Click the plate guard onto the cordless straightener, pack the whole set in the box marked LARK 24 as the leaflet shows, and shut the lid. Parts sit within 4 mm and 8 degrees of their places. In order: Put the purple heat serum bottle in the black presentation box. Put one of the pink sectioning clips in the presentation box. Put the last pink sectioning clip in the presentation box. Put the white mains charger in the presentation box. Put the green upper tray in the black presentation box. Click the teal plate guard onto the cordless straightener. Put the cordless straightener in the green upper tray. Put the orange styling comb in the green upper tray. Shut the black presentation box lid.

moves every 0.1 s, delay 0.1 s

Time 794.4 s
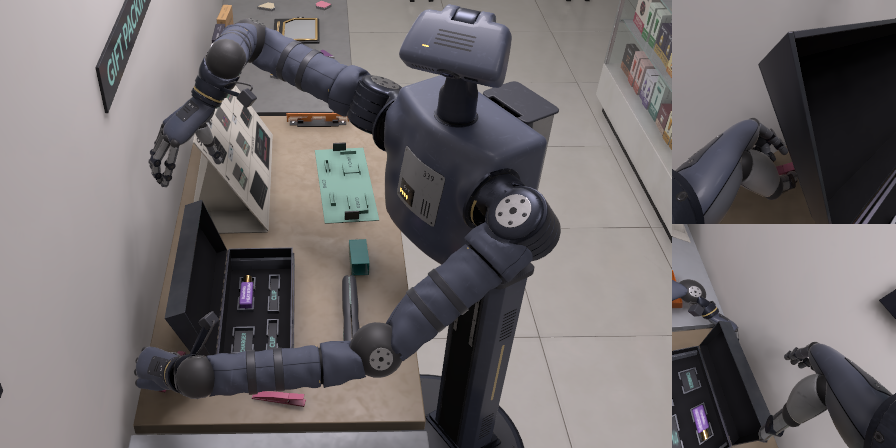C540 R429721556500600500420500440096t515488623i521606624m504606625r487607622l472604602e451699647 L417800500501585553596514476016t515475624i516432625m506456574r490460566l479461560e517759476

L500508500500501500500e497497501
L499504500
hold
L500501500
Lt499497500i499502500
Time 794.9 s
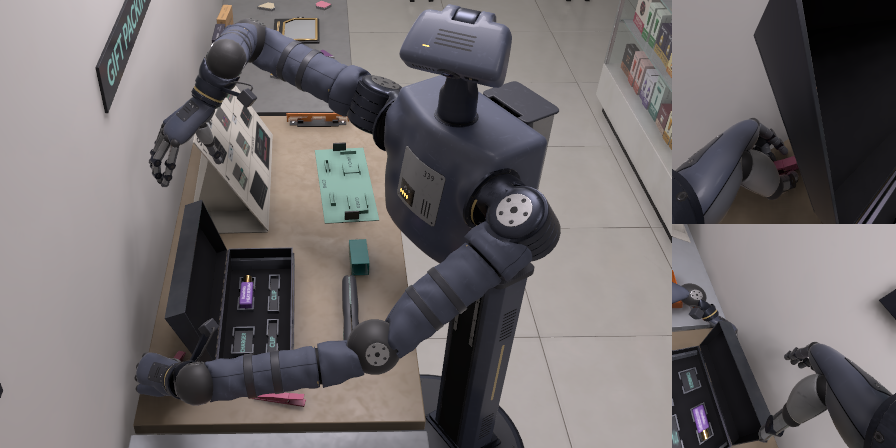C540 R429721556500600500420500440096t515488623i521606624m504606625r487607622l472604602e451699647 L417803499501585553596514475016t516475624i516432625m506456574r490460566l479461560e516757476

Lt499496500i499503500
Lt499496500i500503500
L500501500t499496500i500504500
Lt499496500i500504500
Li500504500
Lt499497500i501504500
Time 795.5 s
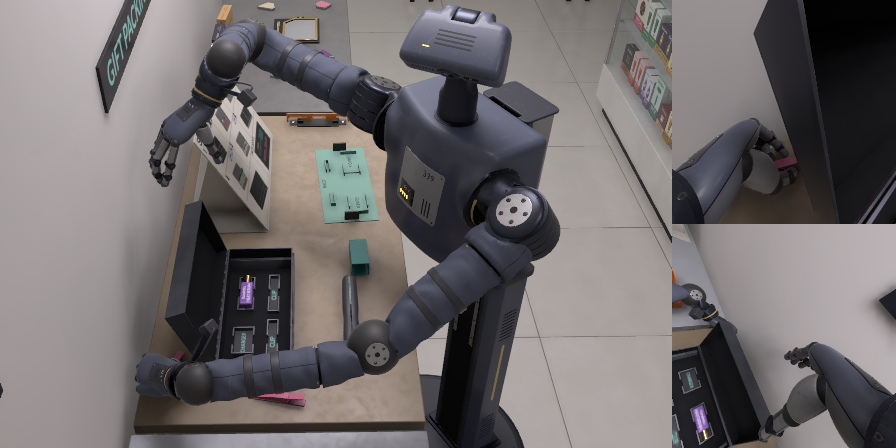C540 R429721556500600500420500440096t515488623i521606624m504606625r487607622l472604602e451699647 L417803499501585553596514475007t516469624i515437625m507456574r490460566l479461560e516757476

Lt499497500i501504500
Lt499496500i500504500
Lt499500500i500501500
Lt500494498i501506498m500500499l500500499
Lt500487495i502513495m500500497r500500497l500500497
Lt500488496i502512496l501500497
